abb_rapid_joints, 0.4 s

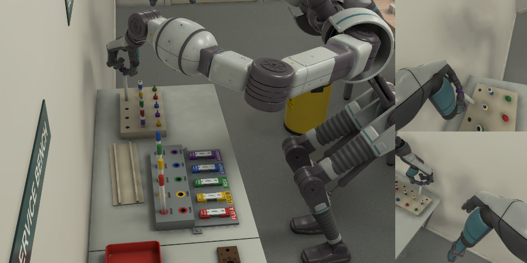R joints 143 52 -74 121 80 -96 66, 659 -160 283, 0 0 -100, 100 0 0, 119, tips 21 -14 152, 30 130 154, 6 130 155. L joints 136 44 -92 95 91 -56 11, 845 102 134, 4 -3 -100, -75 66 -5, 1, tips 24 -41 133, 27 -70 135, 9 -55 89. Torso joints 286. Camera 792 1739 1014, -10 -82 -57, -99 11 1
T_ROB_R: MoveAbsJ [142.6,52.3,-73.5,120.8,79.6,-96.4,66.2], vmax, fine, tool0;
T_ROB_R: g_MoveTo 119.0;
T_ROB_R: Set_thumb [21.3,-13.6,151.9];
T_ROB_R: Set_index [29.9,129.6,153.6];
T_ROB_R: Set_middle [5.8,130.3,154.5];
T_ROB_L: MoveAbsJ [136.4,44.3,-91.9,94.9,90.9,-55.5,11.2], vmax, fine, tool0;
T_ROB_L: g_MoveTo 1.4;
T_ROB_L: Set_thumb [24.2,-40.7,133.1];
T_ROB_L: Set_index [27.4,-70.5,135.0];
T_ROB_L: Set_middle [8.9,-54.6,88.9];
Set_torso [285.7];

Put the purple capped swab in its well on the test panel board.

T_ROB_R: MoveAbsJ [142.6,52.2,-73.6,120.8,79.6,-96.5,66.3], vmax, fine, tool0;
T_ROB_R: Set_thumb [21.2,-13.5,151.9];
T_ROB_L: MoveAbsJ [140.4,45.5,-90.0,93.5,95.5,-60.1,8.3], vmax, fine, tool0;
T_ROB_L: g_MoveTo 0.0;
T_ROB_L: Set_thumb [24.0,-44.1,132.3];
T_ROB_L: Set_index [27.3,-66.7,134.1];
T_ROB_L: Set_middle [8.7,-54.7,82.4];
